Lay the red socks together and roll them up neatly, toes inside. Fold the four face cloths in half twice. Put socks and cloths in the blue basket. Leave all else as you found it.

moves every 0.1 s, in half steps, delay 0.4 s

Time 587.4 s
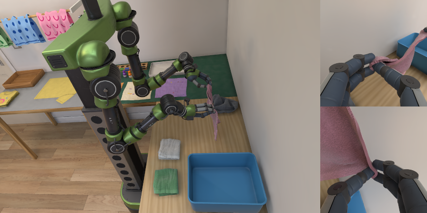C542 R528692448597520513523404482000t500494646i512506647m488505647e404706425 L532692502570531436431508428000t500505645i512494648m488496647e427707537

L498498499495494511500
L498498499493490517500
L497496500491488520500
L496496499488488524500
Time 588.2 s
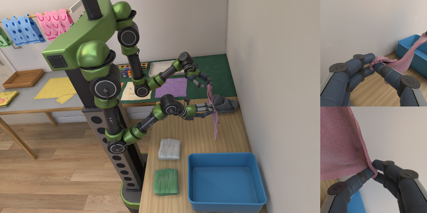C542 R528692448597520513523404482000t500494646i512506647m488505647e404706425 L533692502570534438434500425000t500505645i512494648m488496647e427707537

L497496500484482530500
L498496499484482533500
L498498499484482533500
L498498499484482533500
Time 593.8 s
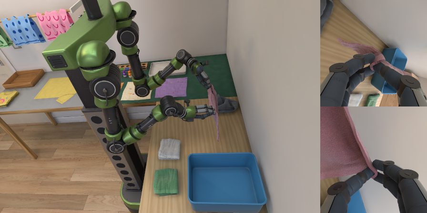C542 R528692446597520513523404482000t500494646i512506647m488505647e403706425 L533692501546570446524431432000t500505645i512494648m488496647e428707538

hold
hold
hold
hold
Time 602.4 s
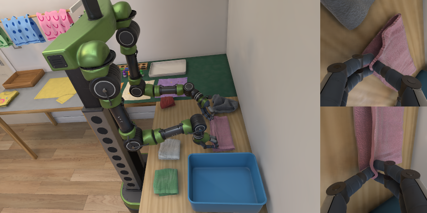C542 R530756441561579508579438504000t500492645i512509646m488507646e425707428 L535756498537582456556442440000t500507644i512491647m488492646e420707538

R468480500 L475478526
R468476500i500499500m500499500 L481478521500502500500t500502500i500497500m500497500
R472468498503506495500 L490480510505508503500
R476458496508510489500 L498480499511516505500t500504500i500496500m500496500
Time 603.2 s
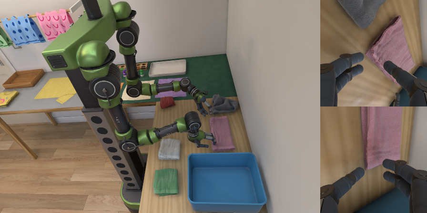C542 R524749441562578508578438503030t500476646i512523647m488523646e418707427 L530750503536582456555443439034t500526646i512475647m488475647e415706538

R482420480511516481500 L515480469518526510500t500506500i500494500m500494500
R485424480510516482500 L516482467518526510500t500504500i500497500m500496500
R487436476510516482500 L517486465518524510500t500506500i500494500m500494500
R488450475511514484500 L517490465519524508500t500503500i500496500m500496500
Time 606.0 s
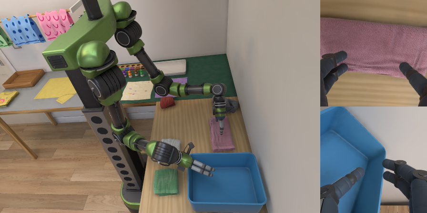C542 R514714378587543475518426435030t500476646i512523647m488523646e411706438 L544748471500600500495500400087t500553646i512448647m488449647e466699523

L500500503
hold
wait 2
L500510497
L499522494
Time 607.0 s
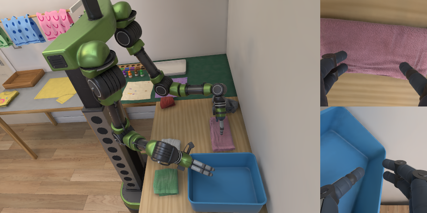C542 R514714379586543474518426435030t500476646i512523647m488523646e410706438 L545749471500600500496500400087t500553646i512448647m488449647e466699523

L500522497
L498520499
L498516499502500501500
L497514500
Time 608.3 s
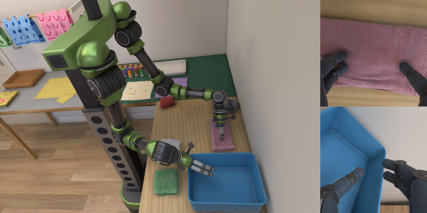C542 R514714379586543474518426435030t500476646i512523647m488523646e410706438 L545759470500600501496501400087t500553646i512448647m488449647e467698521

Lt500488499i500510500m500510500
Li500509500m500509500
Li500506500m500506500
Lt500501500i500501500m500501500
Lt500506501i500497500m500496500
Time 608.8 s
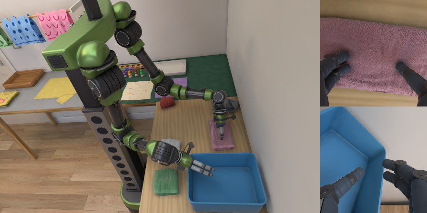C542 R514714379586543474518426435030t500476646i512523647m488523646e410706438 L545759470500600501496501400074t500545646i512453647m488454647e467698521

Lt500508501i500496500m500495500
Lt500508501i500495500m500494500
Lt500506500i500495500m500495500
Lt500505500m500496500
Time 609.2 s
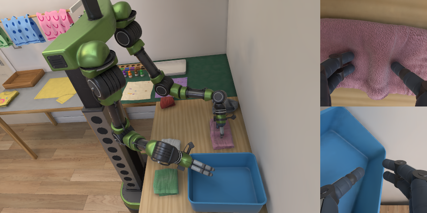C542 R514714379586543474518426435030t500476646i512523647m488523646e410706438 L545759470500600501496501400061t500538645i512460647m488461647e467698521

Li500497500m500497500
Lt500498500i500502500m500502500
L496502502t500492500i500506500m500506500
Lt500487499i500510500m500510500
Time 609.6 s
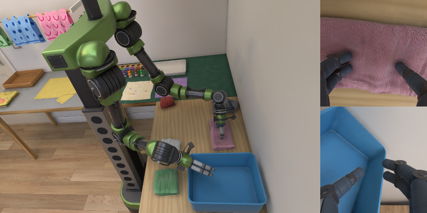C542 R514714379586543474518426435030t500476646i512523647m488523646e410706438 L545759469500600501496501400072t500546646i512456646m488456646e467698521

Lt500487499i500510500m500510500
Lt500488498i500510499m500510499
Lt500492499i500509499m500508499
Lt500496500i500506500
Lt500500501i500502501m500502501
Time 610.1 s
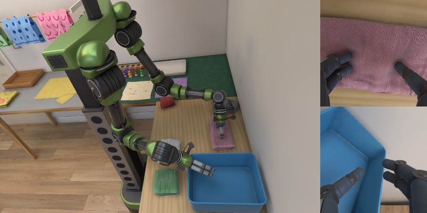C542 R514714379586543474518426435030t500476646i512523647m488523646e410706438 L545759470500600501496501400066t500542645i512459646m488459646e467698521

Lt500505501i500497501m500497501
Lt500507501i500495500m500494501
Lt500507501i500494500
Lt500506501i500494501m500494501
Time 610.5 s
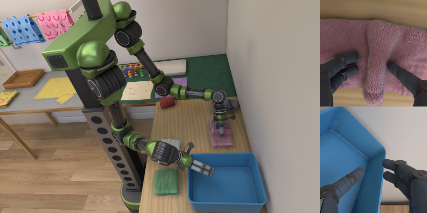C542 R514714379586543474518426435030t500476646i512523647m488523646e410706438 L545759470500600501496501400045t500531644i512468646m488468645e466698521

Lt500505500m500495500
Lt500504500i500496500
Lt500501500i500499500m500499500
Lt500494500i500504500m500505500
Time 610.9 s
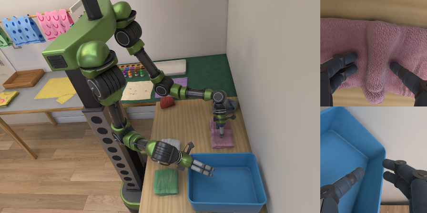C542 R514714379586543474518426435030t500476646i512523647m488523646e410706438 L545759470500600501496501400055t500537645i512465646m488465646e466698521

Lt500489499i500508499m500508499
Lt500487498i500510499m500510499
Lt500489498i500510499m500509499
Lt500492498i500508499m500508499
Lt500495500i500506500m500506500
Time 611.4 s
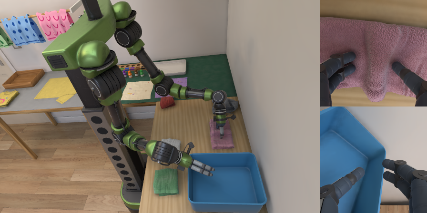C542 R514714379586543474518426435030t500476646i512523647m488523646e410706438 L545759470500600501496501400059t500539645i512463647m488463646e466698521

Lt500498501
Lt500498501i500503500m500503500
Lm500502500
Lt500498500i500503500m500503500
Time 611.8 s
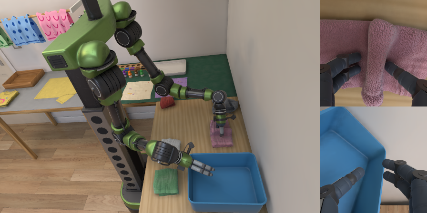C542 R514714379586543474518426435030t500476646i512523647m488523646e410706438 L545759470500600501496501400036t500526643i512473646m488473645e466698521

Lt500495499i500505500m500505500
Lt500494499i500505500m500505500
Lt500493498i500506499m500506499
Lt500493499i500506499m500506499
Lt500494499i500506499m500506499
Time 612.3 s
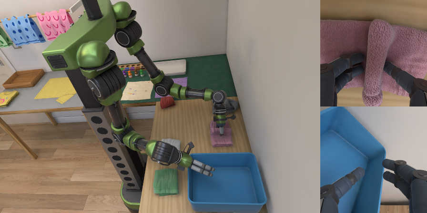C542 R514714379586543474518426435030t500476646i512523647m488523646e410706438 L545759470500600501496501400028t500523644i512477646m488477645e466698521

Li500505499m500505499
Lt500496499i500505499m500505499
Lt500496499i500505499m500505499
Lt500496499
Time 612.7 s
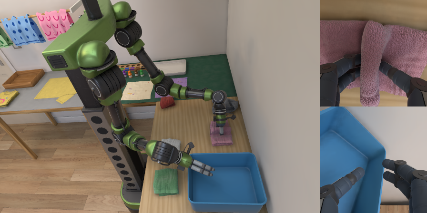C542 R514714379586543474518426435030t500476646i512523647m488523646e410706438 L545759470500600501496501400015t500515643i512483645m488483645e466698521

Lt500496499i500504499
Lt500495499i500504499m500504499
hold
hold
Li500504499m500505499
Lt500495498i500505499
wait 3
Lt500494498
hold
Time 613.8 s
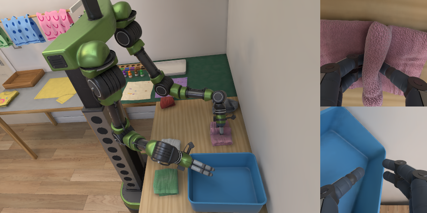C542 R514714379586543474518426435030t500476646i512523647m488523646e410706438 L544759470500600501496501400008t500513643i512487645m488487645e466698521

Lm500505499
Li500505499
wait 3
L499482502
L499462502498500499500
L497446500m500505498
R498498503 L497440500
L498442499
L498444499
L498448499m500505499
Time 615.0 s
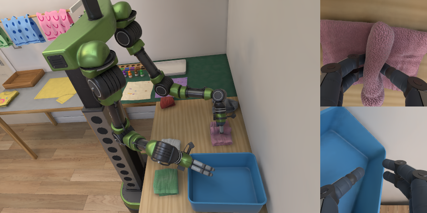C542 R514714379586543474518426435030t500476646i512523647m488523646e410706438 L545756470500600501496501400008t500513643i512488645m488488645e466698522

L497450498
L497456498
L495460497t500493498i500505499
L497464498
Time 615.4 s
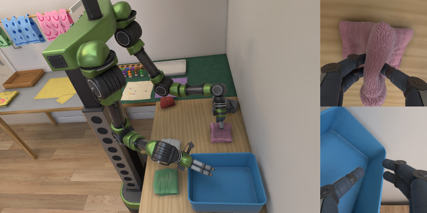C542 R514714379586543474518426435030t500476646i512523647m488523646e410706438 L544746469500600500496500400008t500513643i512488645m488488645e466698522

L497470498
L497476498i500506498m500506498
L495482497497500500500t500492497
L490486493
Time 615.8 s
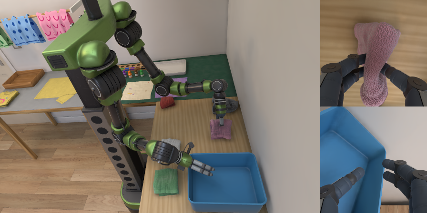C542 R514714379586543474518426435030t500476646i512523647m488523646e410706438 L544738469500600500496500400008t500513644i512488645m488488645e467698521

L485490487497502500500
L474492477497502500500
L465494470496502499500
L454496461
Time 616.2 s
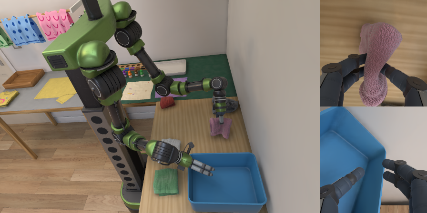C542 R514714379586543474518426435030t500476646i512523647m488523646e410706438 L544734468500600500496500400007t500512644i512488646m488488646e467698521

L446496455496502499500
L441494449
L436494445494502501500
L432496443
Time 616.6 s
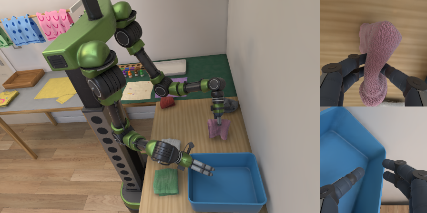C542 R514714379586543474518426435030t500476646i512523647m488523646e410706438 L539733464500600498495498400007t500512644i512488646m488488646e466698520

L432496440
L432496440496500502500
L433496442494502501500
L437498447
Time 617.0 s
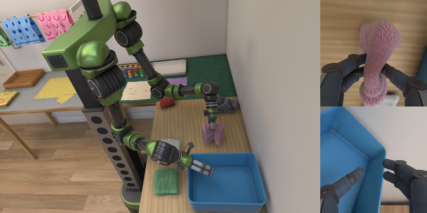C542 R514714379586543474518426435030t500476646i512523647m488523646e410706438 L529733454500600496494496400007t500512644i512488646m488488645e460700519

L443498453496502499500
L451498459
L461498465494502501500
L469498471
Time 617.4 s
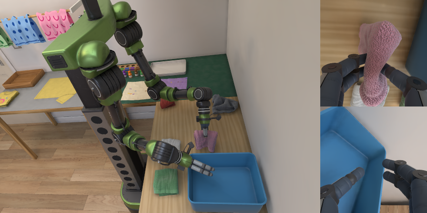C542 R514714379586543474518426435030t500476646i512523647m488523646e410706438 L516732443500600493493493400007t500513644i512488646m488488645e454702517

L474500477
L478504482497500500500
L480506484
L483508486497500500500
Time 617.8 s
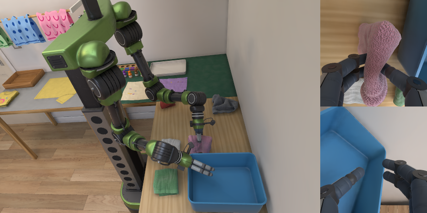C542 R514714379586543474518426435030t500476646i512523647m488523646e410706438 L510732436499600492492491401007t500513644i512488646m488488645e452702516

L485508490
hold
L494502498498500499500
hold
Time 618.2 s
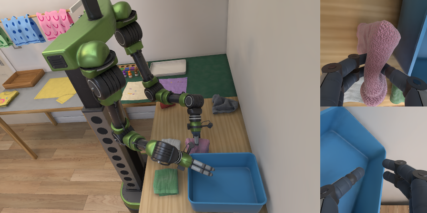C542 R514714379586543474518426435030t500476646i512523647m488523646e410706438 L506733433499600490492490401007t500513644i512488646m488488645e451702516

hold
hold
hold
hold
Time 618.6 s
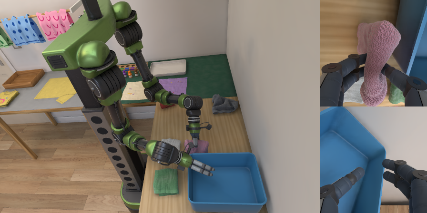C542 R514714379586543474518426435030t500476646i512523647m488523646e410706438 L505734431499599489492489401007t500513644i512488646m488489645e450703516

hold
hold
hold
L499498502
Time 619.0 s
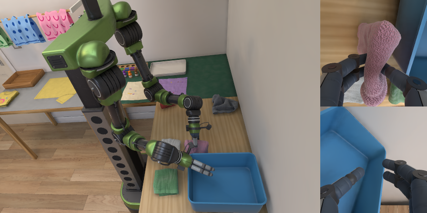C542 R514714379586543474518426435030t500476646i512523647m488523646e410706438 L505734431499599489492489401007t500513644i512488646m488489645e450703516

hold
hold
L499506502498498499500
L498512503497498500500
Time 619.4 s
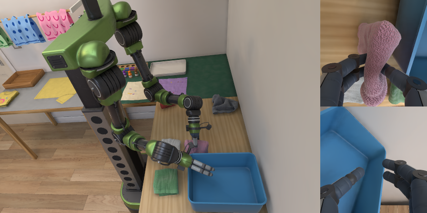C542 R514714379586543474518426435030t500476646i512523647m488523646e410706438 L505734431499599489492489401007t500513644i512488646m488489645e450703516

L496516502497496500500
L496516502496496499500
L496514502496496499500
L496512502494496501500
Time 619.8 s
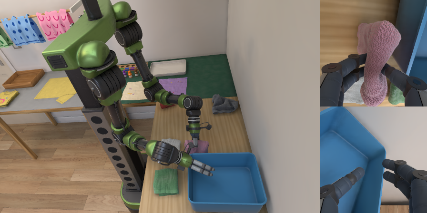C542 R514714379586543475518426435030t500476646i512523647m488523646e410706438 L505735431500599489492489401007t500513644i512488646m488489645e450703516

L496508509490496500500
L496506517487496501500
L497504529483498500500
L497504539483498500500
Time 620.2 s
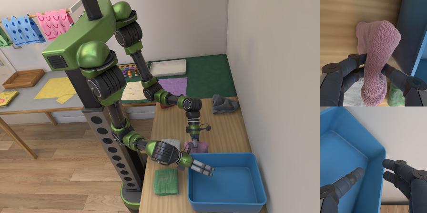C542 R514714379586543474518426435030t500476646i512523647m488523646e410706438 L504738431500599487495487401007t500513644i512488646m488489645e448703518

L496504551483498500500
L496504555483496500500
L496504555483496500500
L496504555483496500500
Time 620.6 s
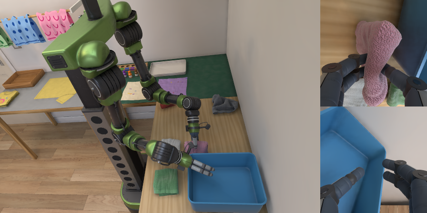C542 R514714379586543475518426435030t500476646i512523647m488523646e410706438 L504739435499597478497478403007t500513644i512488645m488489645e444705524

L497508554480498501500
L497514554478500500500
L496518551478500500500
L495522553478500500500
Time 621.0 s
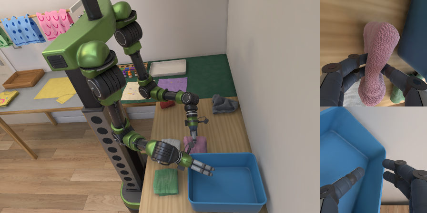C542 R514714379586543475518426435030t500476646i512523647m488523646e410706438 L504740443500595469499469405007t500513644i512488645m488489645e439707530

L496526551476500500500
L495528550476500500500
L496528548477500501500
L495528545478500500500
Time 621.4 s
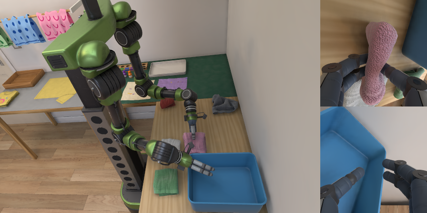C542 R514714379586543475518426435030t500476646i512523647m488523646e410706438 L503742452500590457499457410007t500513644i512488645m488489645e431707536

L496528544480502501500
L497528542480502501500
L497526539480502501500
L498524538480502501500
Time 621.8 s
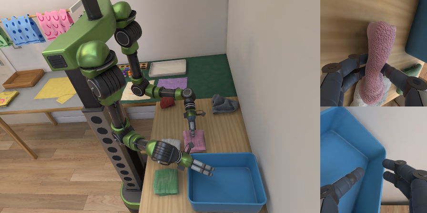C542 R514714379586543474518426435030t500476646i512523647m488523646e410706438 L503747460500583445499445417007t500513644i512488645m488489645e425707540

L499518533483502500500
L498514530488502499500
L501512527493502500500
L499512526493504500500
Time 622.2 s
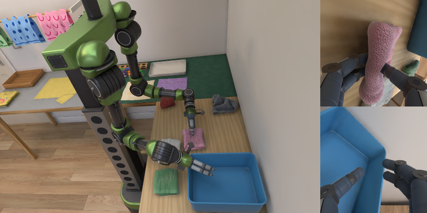C542 R514714379586543474518426435030t500476646i512523647m488523646e410706438 L502752467499576435498435424007t500513644i512489645m488489645e422707540

L500510524493504500500
L500508522493504500500
L499506519493502500500
L500504517494502501500
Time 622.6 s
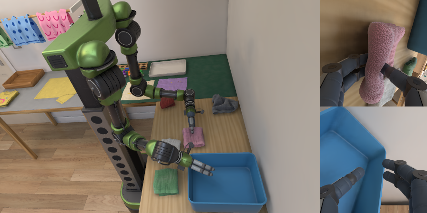C542 R514714379586543474518426435030t500476646i512523647m488523646e410706438 L502754472498571430497429429007t500513644i512489645m488489645e422707539

hold
hold
hold
hold
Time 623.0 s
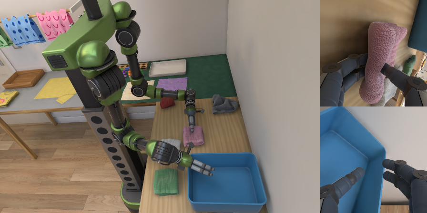C542 R514714379586543474518426435030t500476646i512523647m488523646e410706438 L503756476496568426496426432007t500513644i512489645m488489645e423707539

hold
hold
L497500500
hold
L497500500498500499500
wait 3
L497494500t500494498i500503499m500503499
